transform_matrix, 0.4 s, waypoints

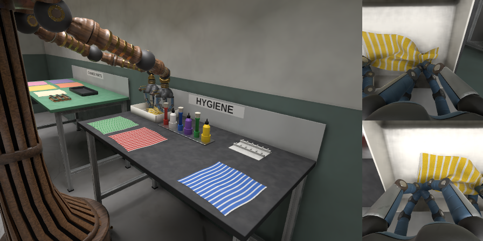R 826 -18 43, 0 0 -100, 71 70 0, 0, tips 0 -10 175, 12 -1 171, -1 3 171, -14 0 173. L 831 144 49, 0 0 -100, -70 71 0, 13, tips 0 11 182, 4 -2 181, 0 -21 181, -16 -1 181. Base. Camera -206 -1243 529, 66 67 -33, 72 -70 2
right matrix: -0.700 0.714 -0.003 0.826 0.714 0.700 0.004 -0.018 0.005 0.000 -1.000 0.043; gripper: 0.000; thumb: 0.000 -0.010 0.175; index: 0.012 -0.001 0.171; middle: -0.001 0.003 0.171; ring: -0.014 0.000 0.173
left matrix: -0.715 -0.699 -0.004 0.831 -0.699 0.715 -0.003 0.144 0.005 0.001 -1.000 0.049; gripper: 0.013; thumb: 0.000 0.011 0.182; index: 0.004 -0.002 0.181; middle: 0.000 -0.021 0.181; ring: -0.016 -0.001 0.181
base: 0.000 0.000 0.000

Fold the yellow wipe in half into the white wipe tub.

right matrix: -0.700 0.714 0.001 0.830 0.714 0.700 0.004 -0.018 0.002 0.003 -1.000 0.027; thumb: 0.000 0.010 0.160; index: -0.012 0.000 0.154; middle: 0.000 -0.023 0.150; ring: 0.014 0.000 0.152
left matrix: -0.715 -0.699 0.000 0.834 -0.699 0.715 -0.001 0.143 0.001 0.000 -1.000 0.033; gripper: 0.000; thumb: 0.000 -0.003 0.174; index: -0.011 0.000 0.173; middle: 0.000 -0.003 0.172; ring: -0.001 0.000 0.172
